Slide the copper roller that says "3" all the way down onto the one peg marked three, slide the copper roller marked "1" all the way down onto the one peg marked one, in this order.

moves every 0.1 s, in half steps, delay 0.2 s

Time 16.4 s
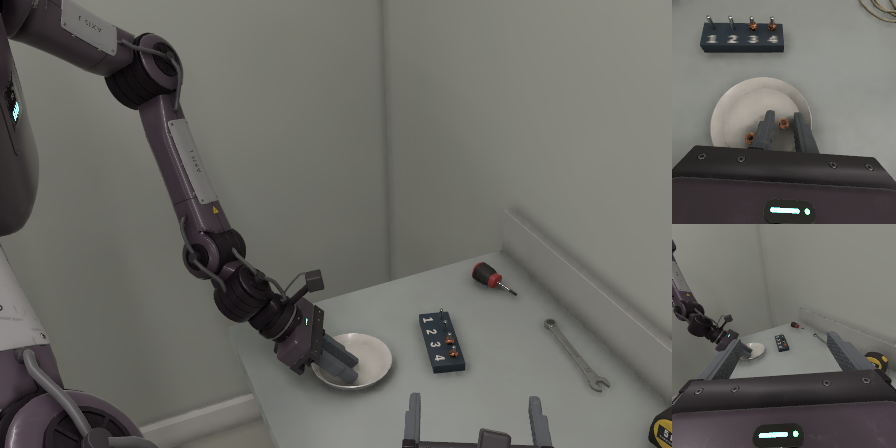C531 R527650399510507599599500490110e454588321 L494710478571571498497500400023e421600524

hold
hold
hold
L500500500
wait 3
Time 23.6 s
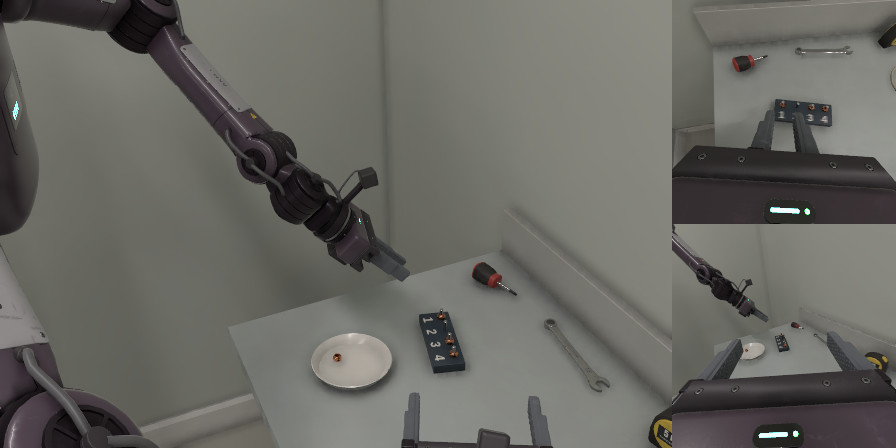C531 R526650399510507599599500490110e454588321 L514681506570571508512500401023e419583538

hold
hold
hold
hold
hold
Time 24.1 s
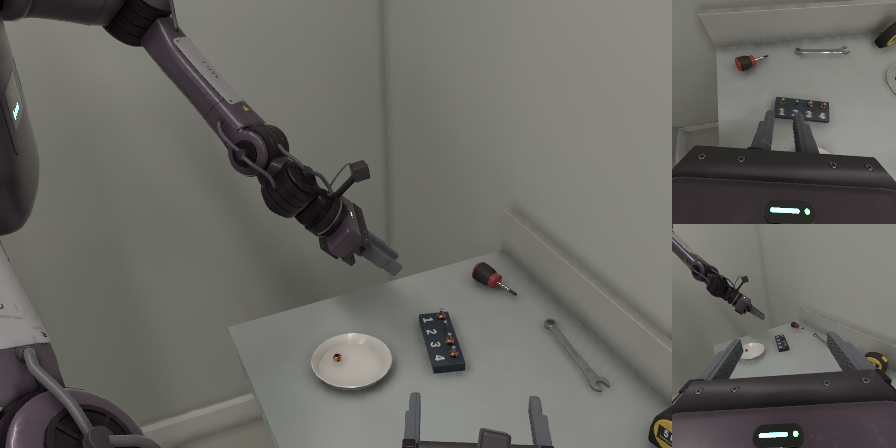C531 R527650399510507599599500490110e454588321 L512679506570571508512500401023e417581541

L498500502
hold
L498500500
hold
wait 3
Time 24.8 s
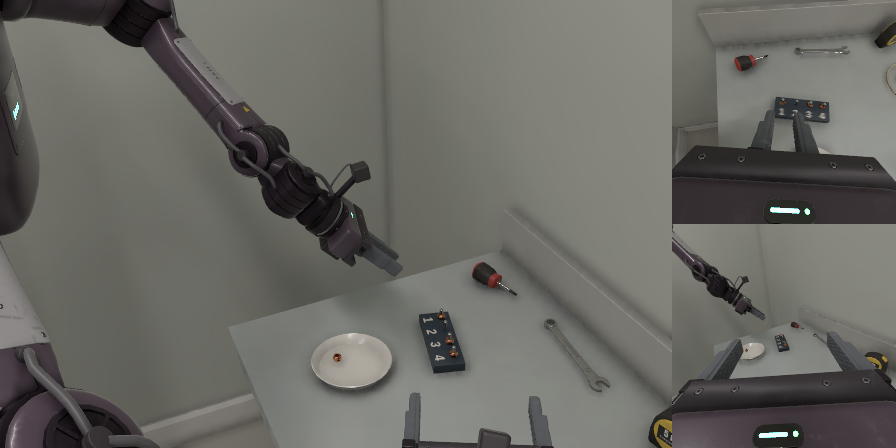C531 R527650399510507599599500490110e454588321 L512680506570571508512500401023e417581541

hold
hold
hold
hold
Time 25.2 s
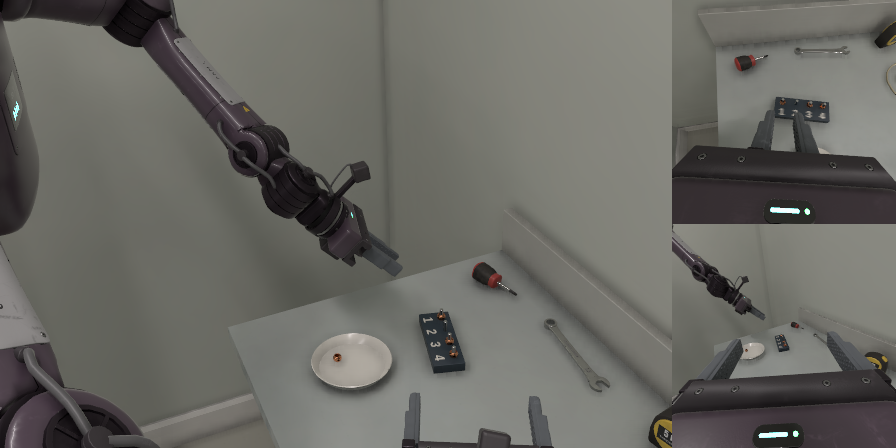C531 R526650399510507599599500490110e454588321 L512680506570571508512500401023e417581541

hold
hold
hold
hold
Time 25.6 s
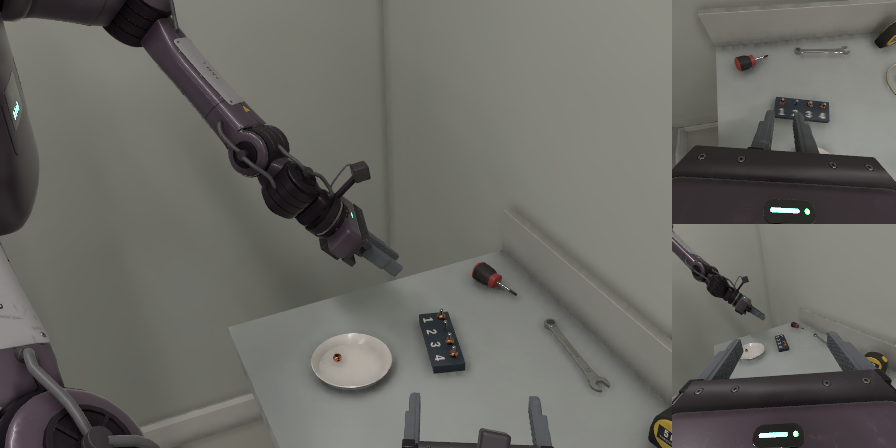C531 R526650399510507599599500490110e454588321 L512680506570571508512500401023e417581541

done
